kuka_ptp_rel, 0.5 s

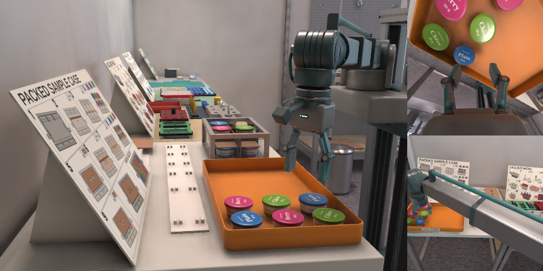R joints -55 92 215 214 -1 -93 17, 557 727 86, 1 -2 -100, 63 -78 2, 60. Torso joints 650. Camera 832 1409 328, -11 -97 -24, -99 11 0

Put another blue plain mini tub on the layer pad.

PTP_REL {A1 -0.59, A2 -0.98, A3 4.4, A4 4.4, A5 0.12, A6 1.18, A7 0.72}
